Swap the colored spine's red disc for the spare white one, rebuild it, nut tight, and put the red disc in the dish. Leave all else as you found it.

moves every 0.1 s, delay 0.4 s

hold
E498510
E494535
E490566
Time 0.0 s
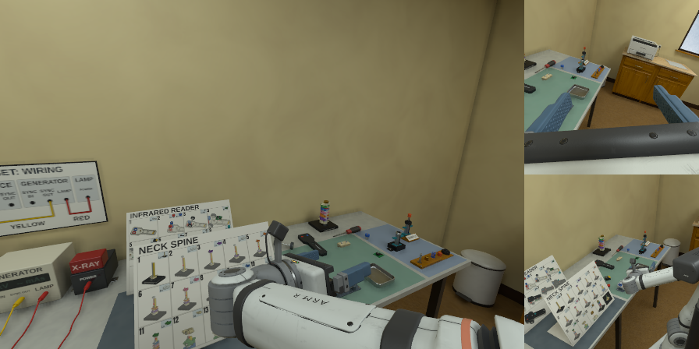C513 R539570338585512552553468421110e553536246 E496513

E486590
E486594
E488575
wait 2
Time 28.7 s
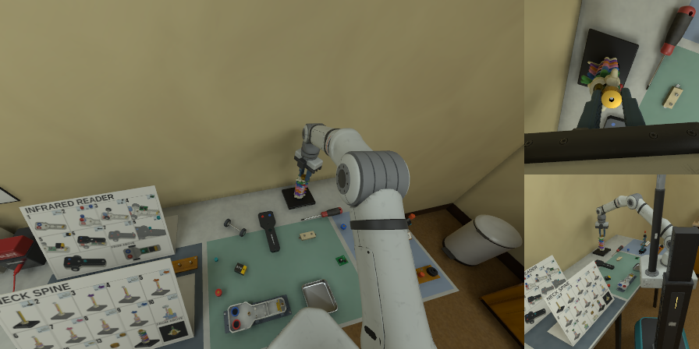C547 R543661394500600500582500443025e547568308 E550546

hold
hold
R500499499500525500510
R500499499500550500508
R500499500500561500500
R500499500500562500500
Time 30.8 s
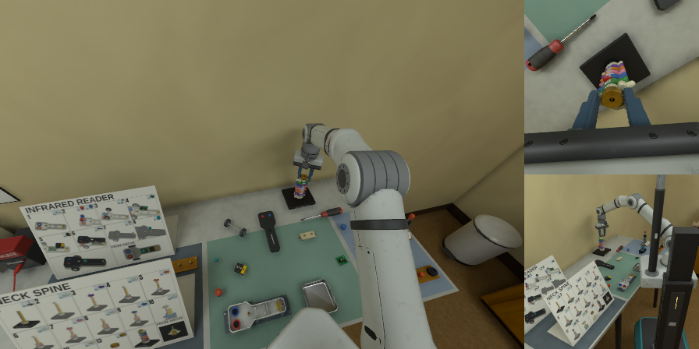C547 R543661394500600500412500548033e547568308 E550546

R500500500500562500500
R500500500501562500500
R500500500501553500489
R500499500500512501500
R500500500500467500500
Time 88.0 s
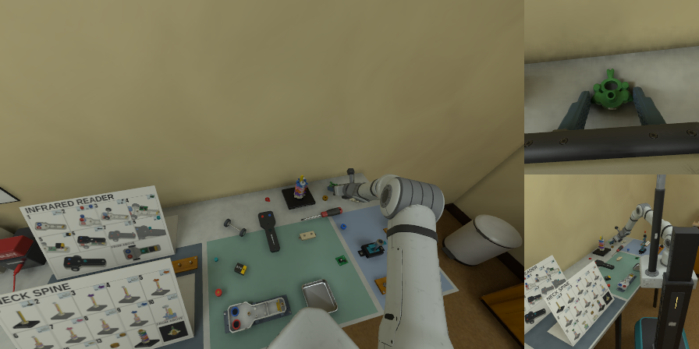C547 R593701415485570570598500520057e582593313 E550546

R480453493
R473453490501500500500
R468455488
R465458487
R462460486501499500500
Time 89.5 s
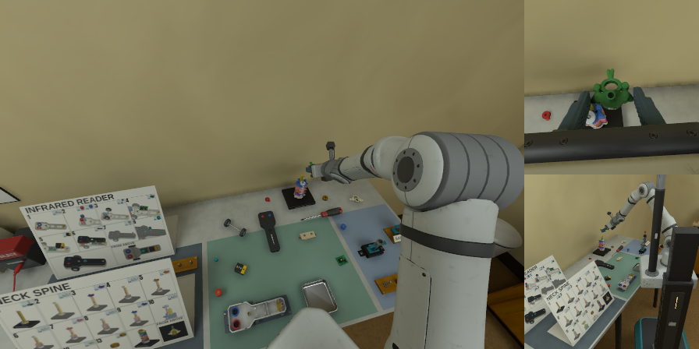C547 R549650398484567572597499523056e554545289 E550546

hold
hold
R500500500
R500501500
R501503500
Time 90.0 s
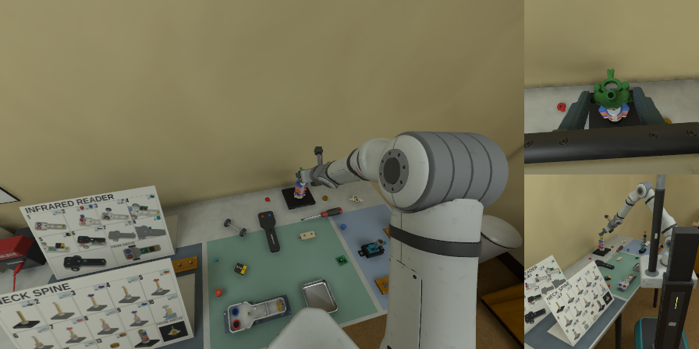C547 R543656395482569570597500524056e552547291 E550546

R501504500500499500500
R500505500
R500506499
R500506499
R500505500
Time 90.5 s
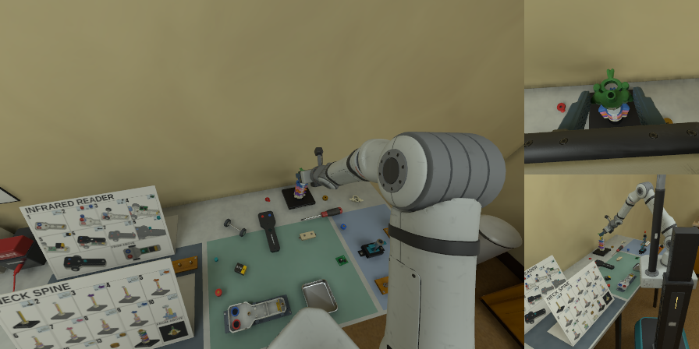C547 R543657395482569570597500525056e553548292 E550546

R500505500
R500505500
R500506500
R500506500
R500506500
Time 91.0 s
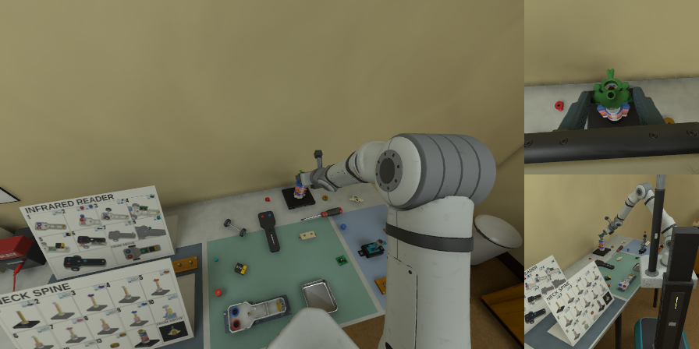C547 R543660395482569570597500525056e553549293 E550546

R500505499
R500505500
R500506500
R500506500
R500505499
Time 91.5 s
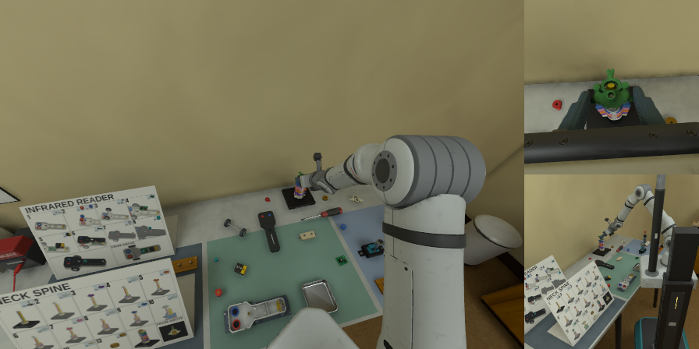C547 R543663395482569570597500525056e553551295 E550546

R500505499
R500506500
R500505500500499500512
hold
hold
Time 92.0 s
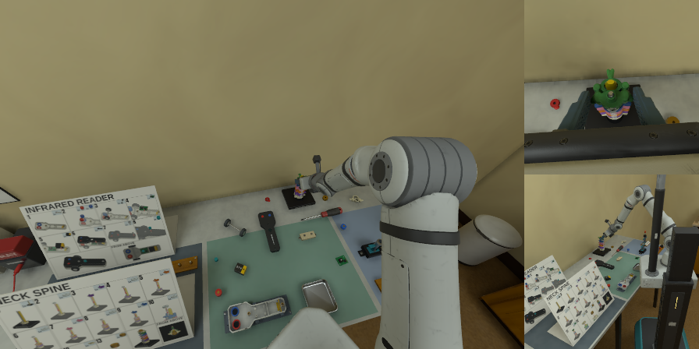C547 R543666395482569570597500525056e553553297 E550546

hold
hold
hold
hold
hold
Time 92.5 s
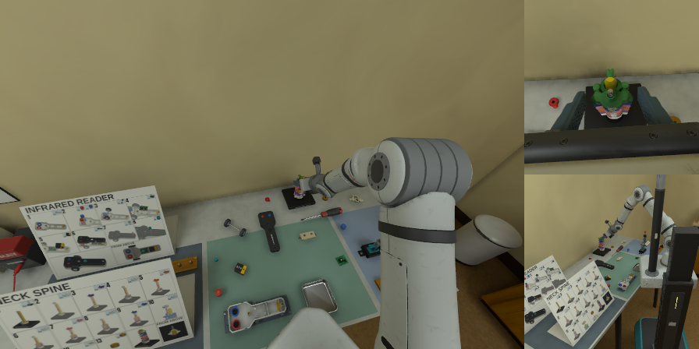C547 R543668395481569570597500526068e553554297 E550546

R501493497
R502484494
R504473487500501499500
R509467482501502500516
R522470483502503500500
R537481487501506500500
R549495493500508500500
R555506497500509500500
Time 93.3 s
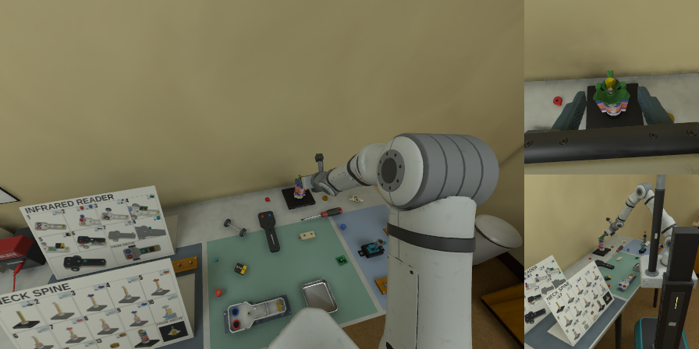C547 R545658390483569570597500524072e554546290 E550546

R557514501500509500500
R556518503500509500500
R554522504500509500500
R553524504500509499500
R551528504500508499500
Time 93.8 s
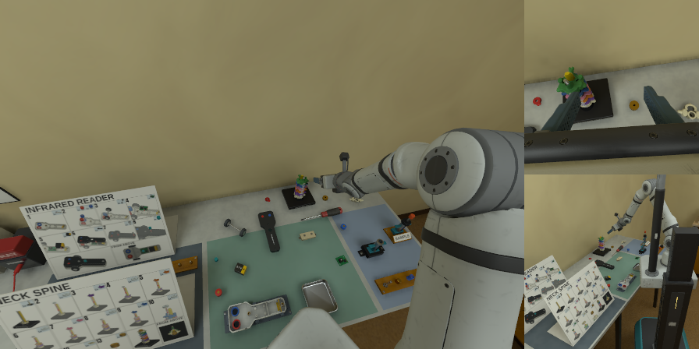C547 R570656387492568573599500511084e564544287 E550546

R549530505500507500500
R547534505500507500500
R544536505500506500500
R537540504500505500500
R529540504499504500500
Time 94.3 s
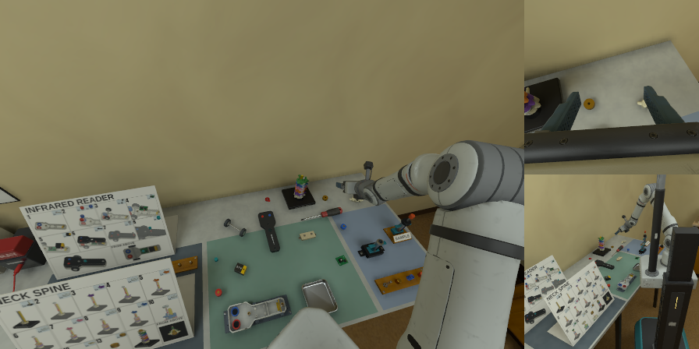C547 R597669390503568573600500497084e577556294 E550546

R517533502
R507522501499501500500
R502510499
hold
hold
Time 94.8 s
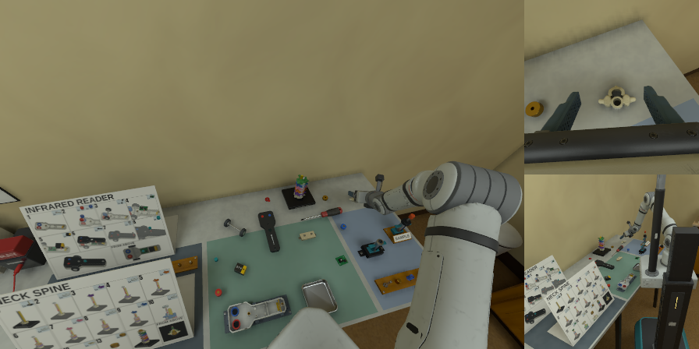C547 R615690392508569572599500489084e588573301 E550546

hold
R500504503500501500495
R500508505
R500515508
R501519509
R500518507
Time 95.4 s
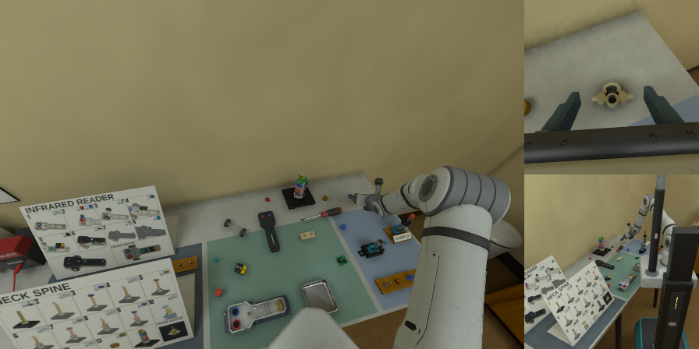C547 R615692393509570571599500488084e589575303 E550546

R500512503
R500505500
hold
R500500500
R500500500500500500485
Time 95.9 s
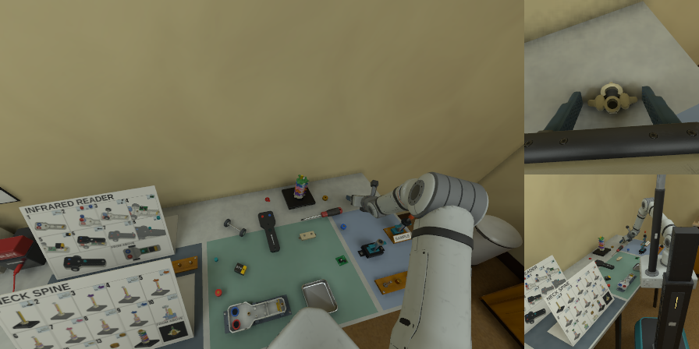C547 R615701396509570571599500488079e589583306 E550546

hold
hold
hold
hold
R499500500500500500495
hold
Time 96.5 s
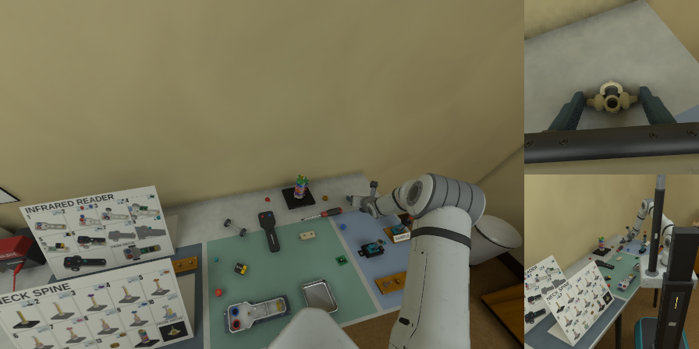C547 R616701396509570571599500488069e590584306 E550546

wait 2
R500492499
R499483500
R493468500501499499500
R485458500502498499500
R475452501502497500500
R467454501501496500500
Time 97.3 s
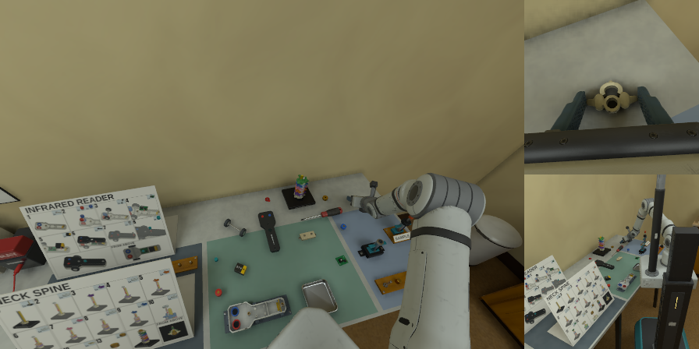C547 R615699396509570571599500488068e589581305 E550546

R461457502500494500500
R457460502500493500500
R454462501501493500500
R452465501501493500500
R451467501501493500500
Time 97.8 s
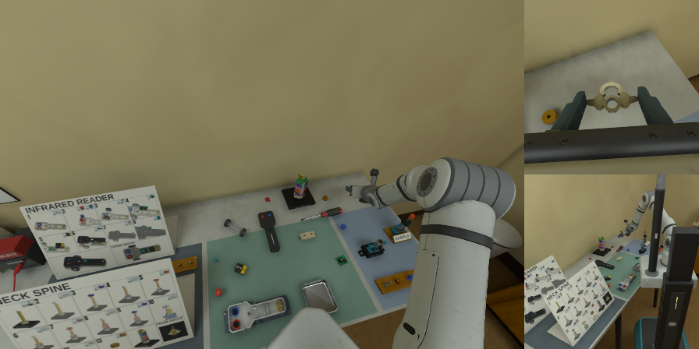C547 R604677396506568573600499493068e579563299 E550546

R450470501501493500500
R448473501501492500500
R445475501500492500500
R444480501500491500500
R444487501500491500500
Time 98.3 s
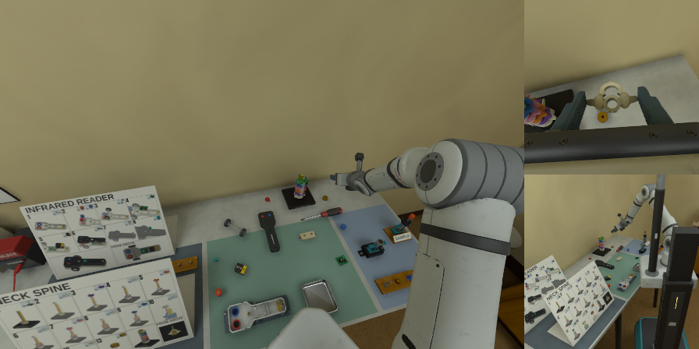C547 R579658397497567574600499505068e566549291 E550546

R452502500498493501500
R463514500497494500500
R479520500497496500500
R492519500
R499511500499500501500
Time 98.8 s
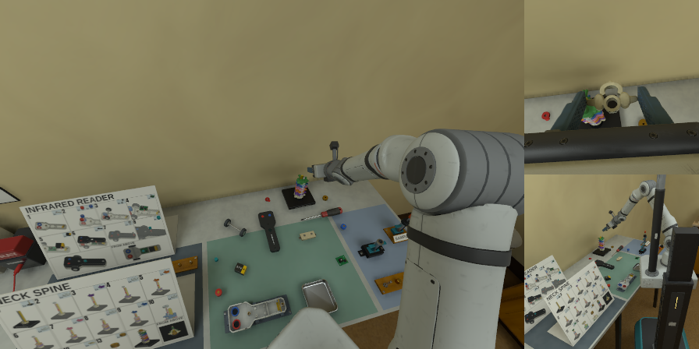C547 R551648397486567573598499520068e554544288 E550546

R500504499
hold
hold
hold
R500502500
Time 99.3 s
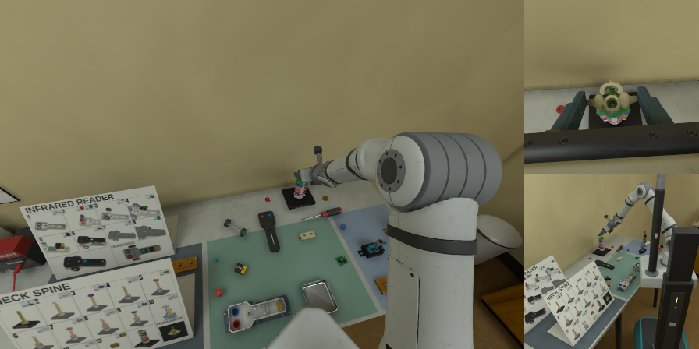C547 R543656397483569570597500524068e552548292 E550546

R500504500
R500506500
R500506500
R500506500
R500506500
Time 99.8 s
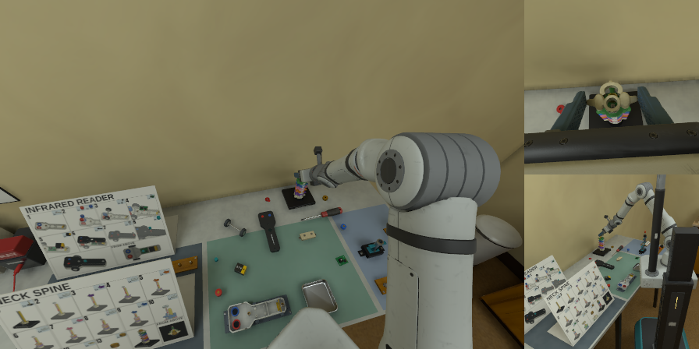C547 R543657397483569570597500524068e552548293 E550546

R500506500
R500505500
R500505500
R500505500
R500506500
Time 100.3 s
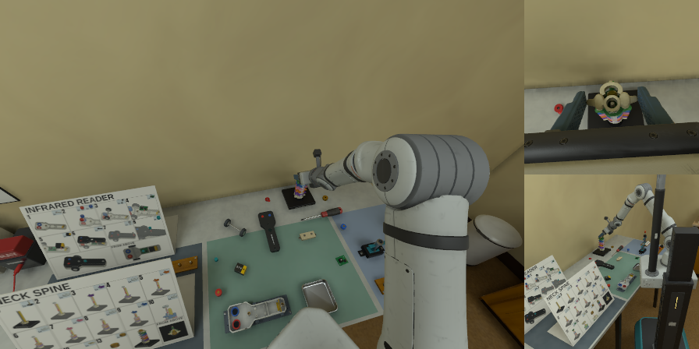C547 R543660397483569570597500524068e552550294 E550546

R500506500500500499511
hold
R500501500
hold
hold
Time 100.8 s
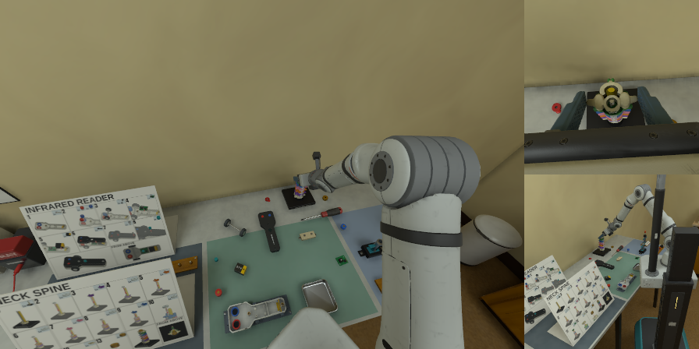C547 R543663397483570570597500524069e552552296 E550546

hold
R501493497
R501485494
R503476489500501500500
R505472489500502499500
R512476499499506498500
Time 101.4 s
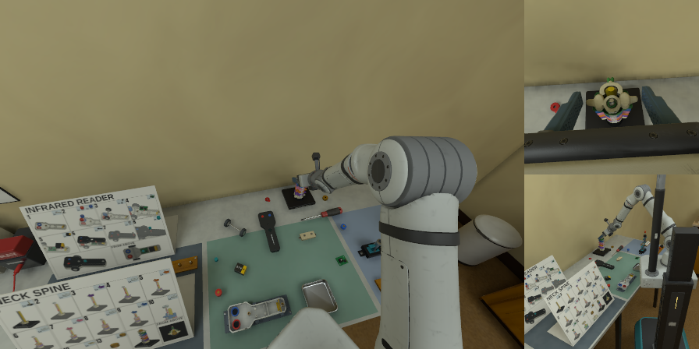C547 R543663396483570570597499524079e552551295 E550546

R520483514498511496463
R531495528495517494500
R538505534492523494500
R544516531489526495500
R544525523485527497500
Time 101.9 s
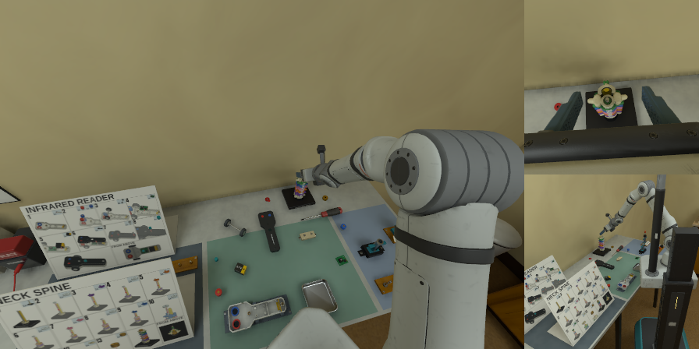C547 R548651396492571570599497515079e552545289 E550546

R540536507481526501500
R533543493478523506500
R524548482476519512500
R516550477476515516500
R509550477479511517500
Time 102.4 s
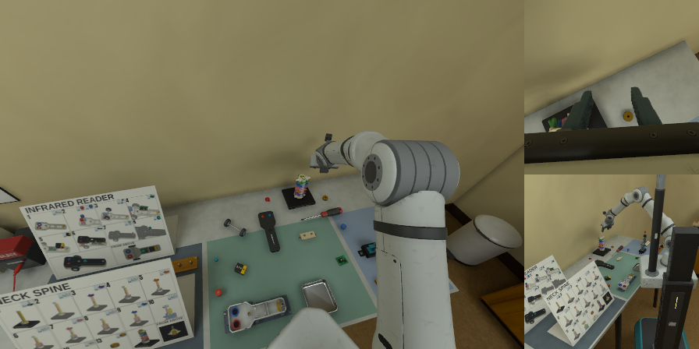C547 R569661408523585548596489474042e553560303 E550546

R504547481483507515500
R500536488489504511500
R500523494494502507500
R499510498498501503500
R500503499
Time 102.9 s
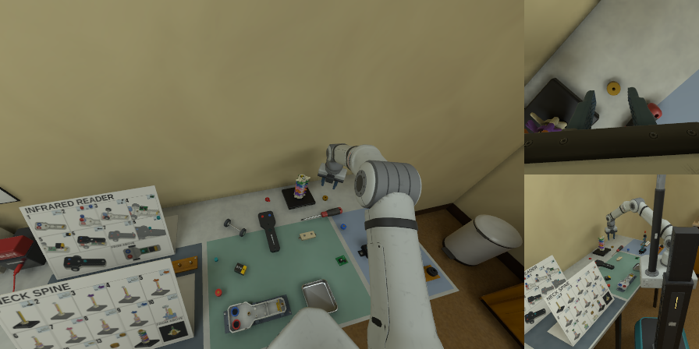C547 R576687398506600506589497454042e563583314 E550546

hold
hold
R500504500500500500495
R500509500
R500516500
R500519500
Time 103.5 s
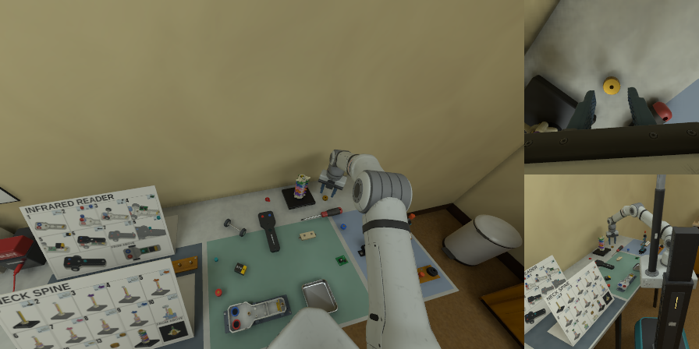C547 R576693397500600500588500452042e565589316 E550546

R499517500
R499512500
R500505500
hold
hold
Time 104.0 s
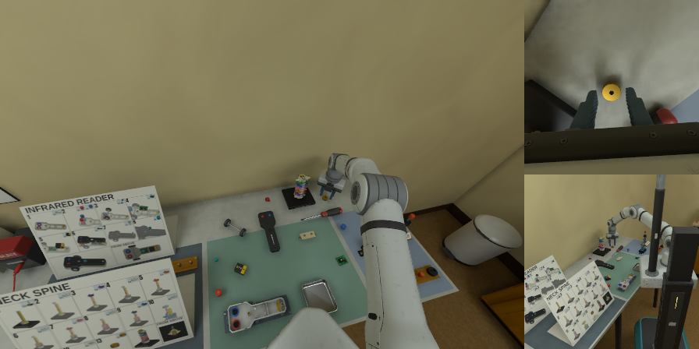C547 R576700397500600500588500452037e565595317 E550546

R500500500500500500485
hold
hold
hold
hold
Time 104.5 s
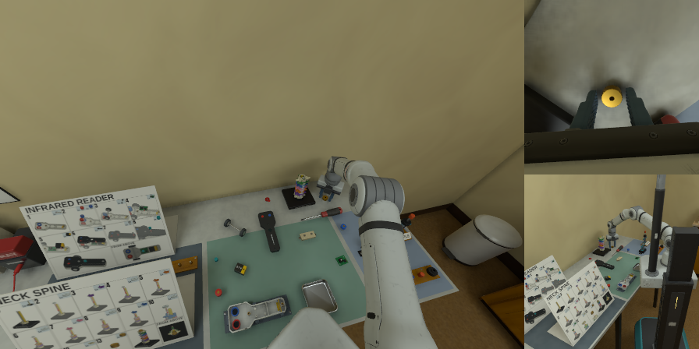C547 R576702397500600500588500452036e565596318 E550546

hold
R500493499500500500495
R499486499
R496475494499500500500
R492467488498499500500
R486461481497498500500
R480461475496498501500
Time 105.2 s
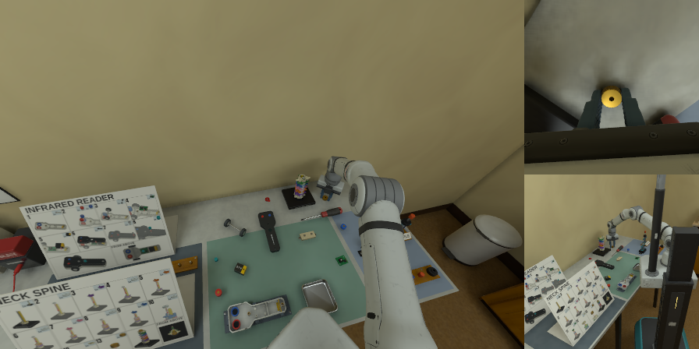C547 R576700396500600500588500452025e565593317 E550546

R476462473496498501500
R474462474496497500500
R472462477496496500500
R470462481497495500500
R468462488499495500500
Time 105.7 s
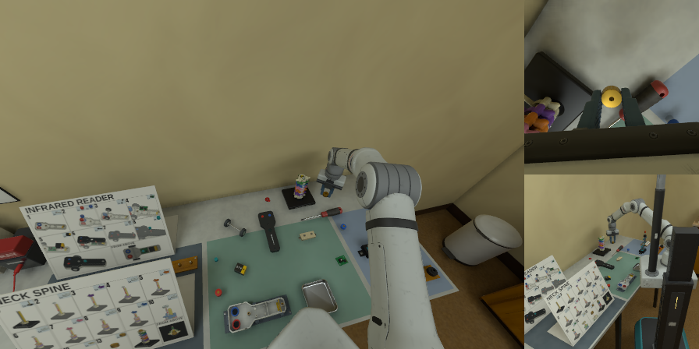C547 R570683388500600496589498454025e561574310 E550546

R466462495501495500500
R466465507503495501500
R468472518505495501500
R476486526505496500500
R484500527504497500500
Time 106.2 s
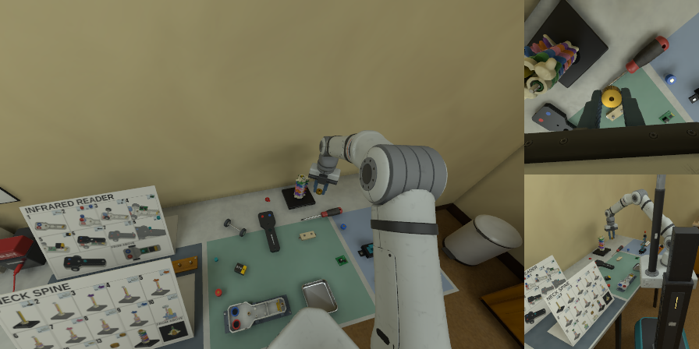C547 R554663378501600493592497461025e552558301 E550546

R493510519
R499511510
R500507503
hold
hold
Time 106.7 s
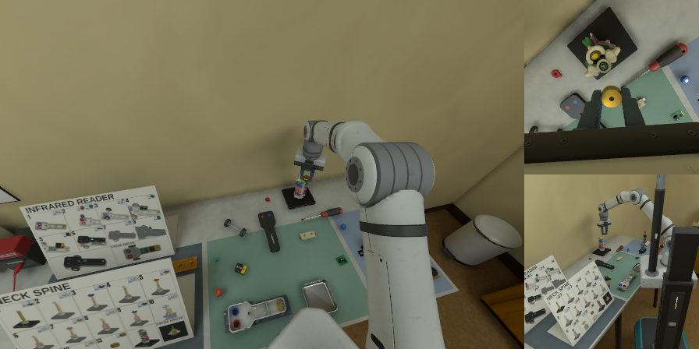C547 R542655388500600500595500468025e547561303 E550546

hold
hold
R501499502
R502499504
R502500505
R502500506
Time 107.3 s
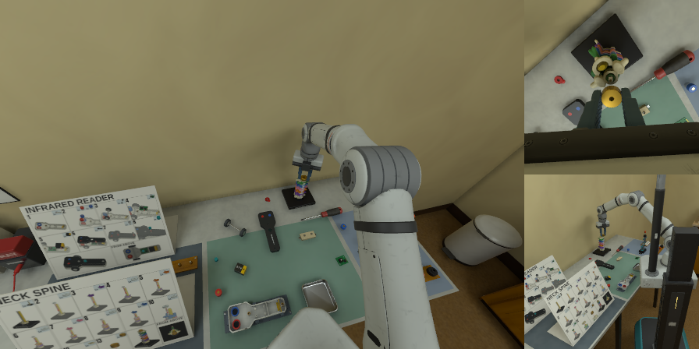C547 R542658389500600500595500468025e547562304 E550546

R502501506
R502502505
R502502505
R501502504
R500504502
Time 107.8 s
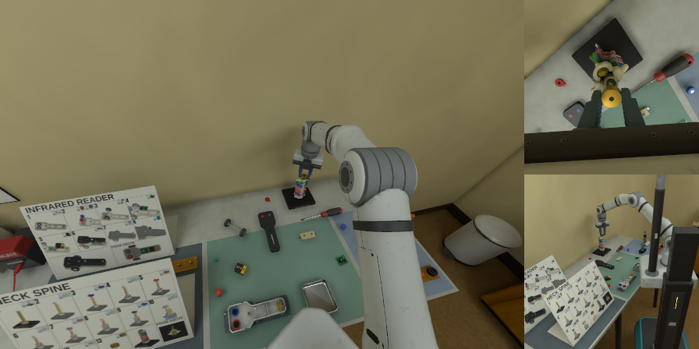C547 R543658392500600500595500468025e547565306 E550546

R500505500
R500504499
R500502500
hold
hold
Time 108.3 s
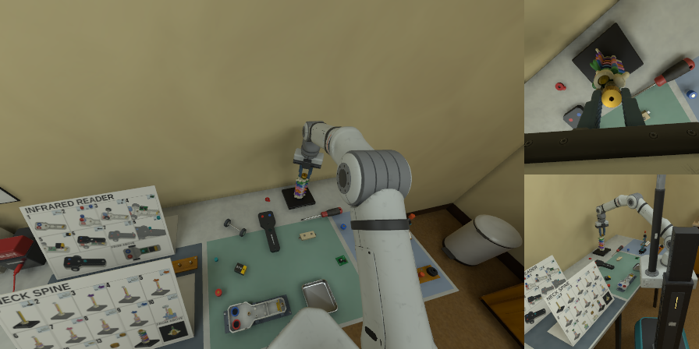C547 R543660394500600500595500468025e547567307 E550546

R500500500500524500500
R500500500500548500500
R500500500500558500500
R500500500501559500500
R500500500501559500500
R500500500501559501500
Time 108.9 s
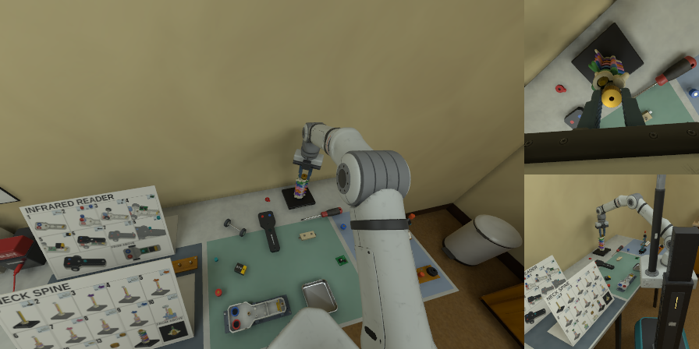C547 R543660394500600500585500447025e547568308 E550546

R500500499501559501500
R500500499501559500500
R500500499501559500500
R500500499501559500500
R500500499501559500500
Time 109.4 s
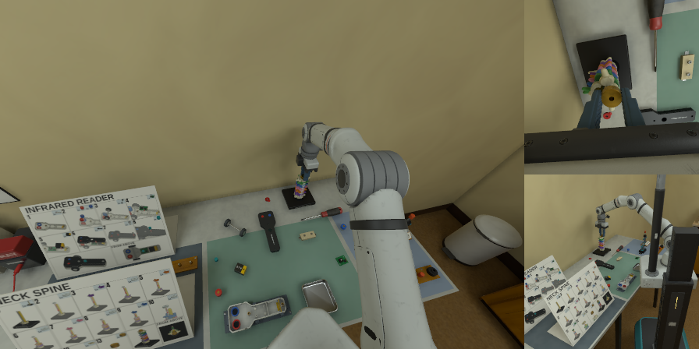C547 R543660394500600500495500400025e547568308 E550546

R500500499501558500500
R500500499501558500500
R500500499501559500500
R500500499501559501500
R500500499501559501500
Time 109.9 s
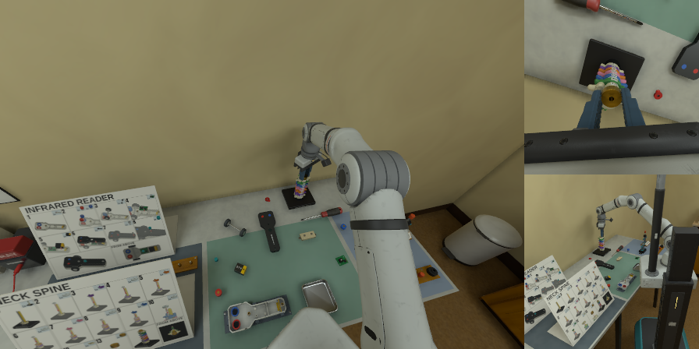C547 R543660394500600500410500457025e547568307 E550546

R500500499500559501500
R500500499500559501500
R500500499501559501500
R500500499501559500500
R500500499501559500500
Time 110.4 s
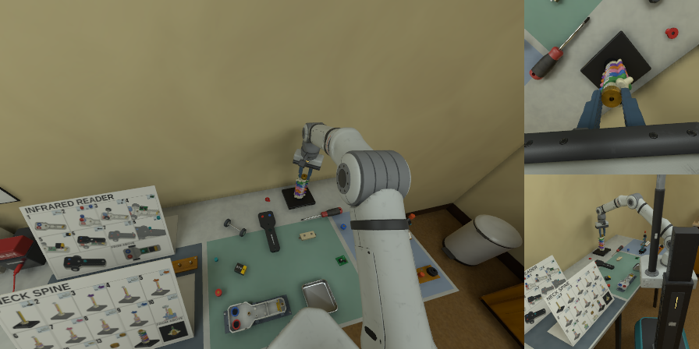C547 R543660394500600500419500558025e547568307 E550546

R500500499501551501510
R500500499500511500508
R500500500500468500500
R500500500500445500500
R500500500500441500500
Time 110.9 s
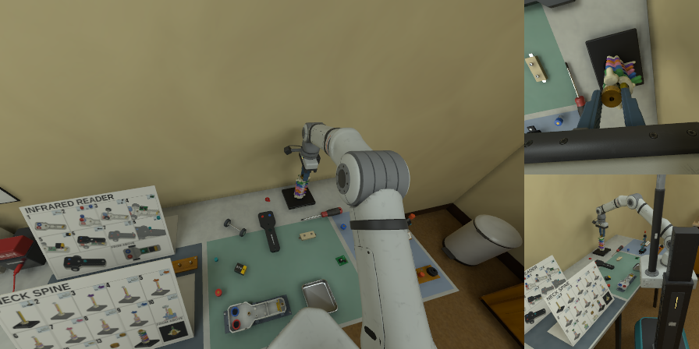C547 R543660394500600500512500599025e547568307 E550546

R500500500500441500500
R500499500499441500500
R500499500499441499500
R500500500500442499500
R499500499500442500500
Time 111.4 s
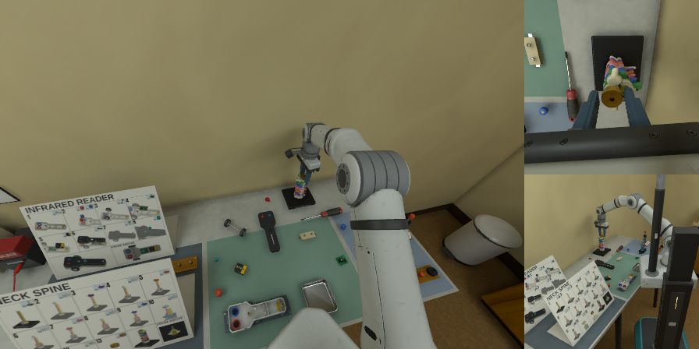C547 R543661394500600500449500586033e547568307 E550546

R500500500499441500500
R500500500499441499500
R500500500500441499500
R500499499500441500500
R500499500499441500500
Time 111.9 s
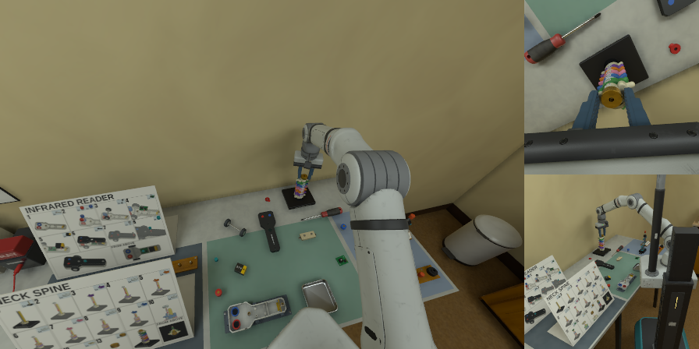C547 R543660394500600500400500497033e547568308 E550546

R500500501499441500500
R500500500499441500500
R500500499500442499500
R500500500500442499500
R500500500500441500500
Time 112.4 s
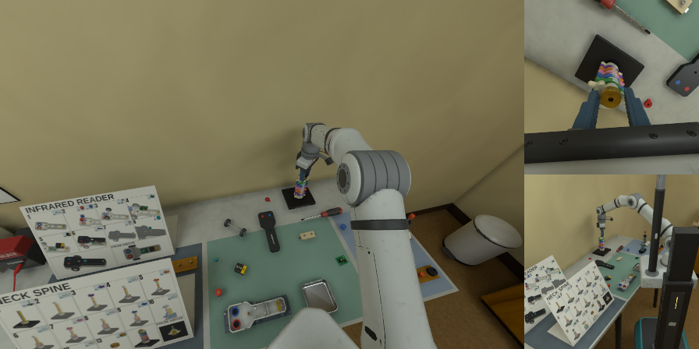C547 R543660394500600500455500410033e547568308 E550546

R500500500499441500500
R500499499499441500500
R499499500500449500489
R500500500500489500500
R501500500500532500500
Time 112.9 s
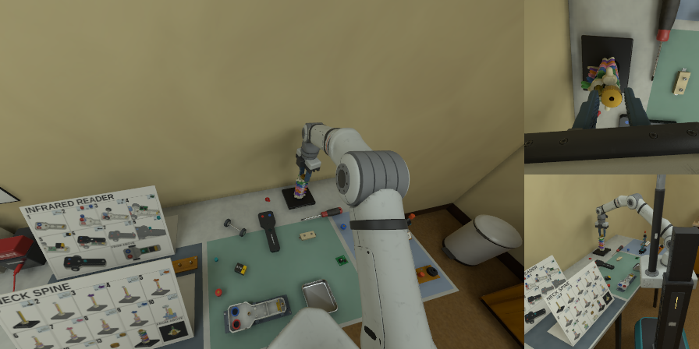C547 R543661394500600500557500418033e547568308 E550546

R500500500501554500500
R500500500501559500500
R500500500501559500500
R500500500500559500495
R500500500501559500500
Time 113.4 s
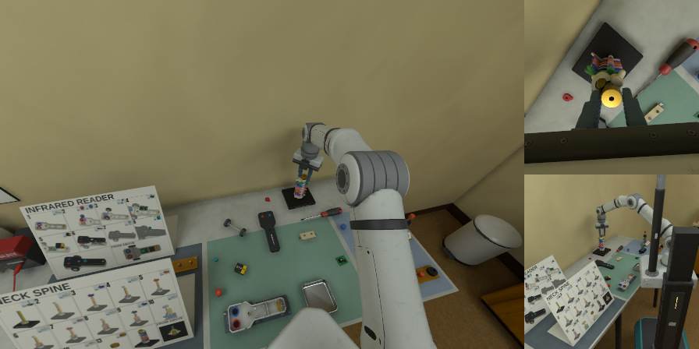C547 R543661394500600500572500431026e547568308 E550546

R500500499501559500500
R500500499501559501500
R500500499501559501500
R500500499500559500500
R500500499500558500500
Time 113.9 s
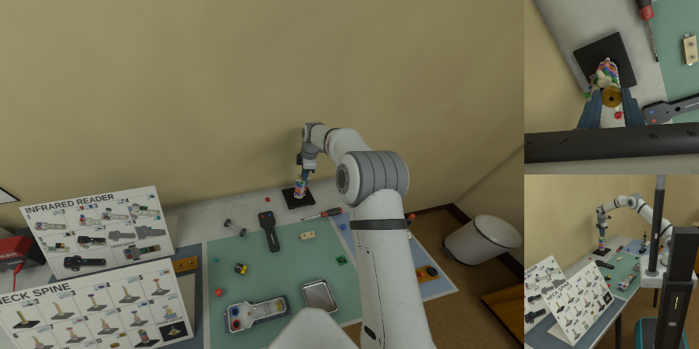C547 R543661394501600500463500407025e547568307 E550546

R500500499500558501500
R500500499500559501500
R500500499500559500500
R500500499501559500500
R500500499501559500500
